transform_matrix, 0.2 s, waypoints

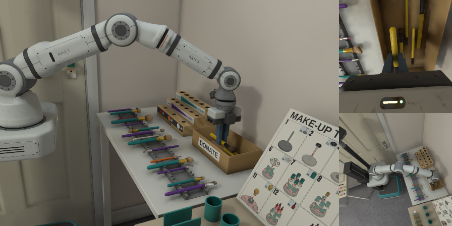R 733 -226 80, 0 -1 -100, 99 13 0, 12. Camera 259 -1057 522, 29 89 -35, 95 -30 4
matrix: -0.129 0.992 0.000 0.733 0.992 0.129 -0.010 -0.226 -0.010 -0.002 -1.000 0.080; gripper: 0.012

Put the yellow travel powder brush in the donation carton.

matrix: -0.130 0.992 0.002 0.734 0.991 0.130 -0.011 -0.226 -0.011 0.000 -1.000 0.030; gripper: 0.000
